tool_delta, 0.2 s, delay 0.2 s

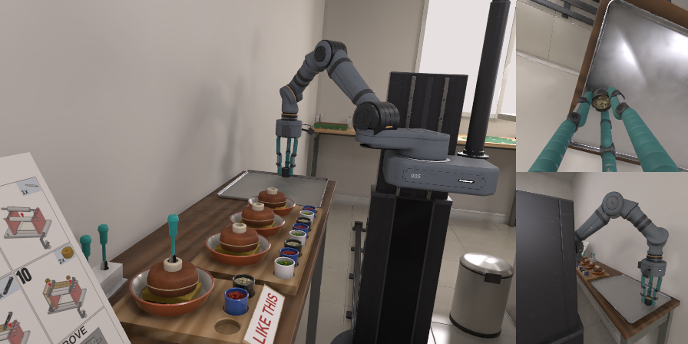R 128 325 1487, 0 100 0, 74 0 -68, 37. Base. Camera 359, 1 22 98, 100 -5 0

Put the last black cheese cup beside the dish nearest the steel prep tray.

R452553478500500500497
